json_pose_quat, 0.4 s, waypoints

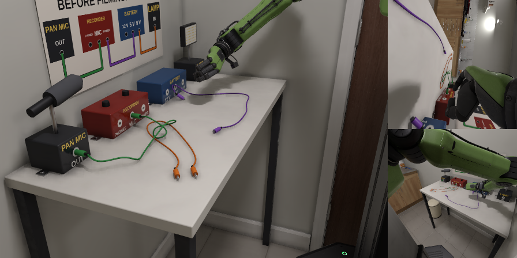R 420 -477 86, 85 -13 -52, 22 97 11, 11, tips 17 29 107, 18 65 108, 7 44 74, -10 40 66. Base. Camera 858 570 419, -35 -84 -41, -92 39 -2
{"arm": {"position": [0.420, -0.477, 0.086], "rotation": [0.492, 0.123, 0.862, -0.005], "gripper": 0.011, "thumb": [0.017, 0.029, 0.107], "index": [0.018, 0.065, 0.108], "middle": [0.007, 0.044, 0.074], "ring": [-0.010, 0.040, 0.066]}, "base": [0.000, 0.000, 0.000]}

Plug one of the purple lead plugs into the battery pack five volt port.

{"arm": {"position": [0.446, -0.481, 0.073], "rotation": [0.382, 0.344, 0.858, -0.011], "thumb": [0.017, 0.029, 0.106], "index": [0.017, 0.064, 0.107], "ring": [-0.010, 0.041, 0.066]}}
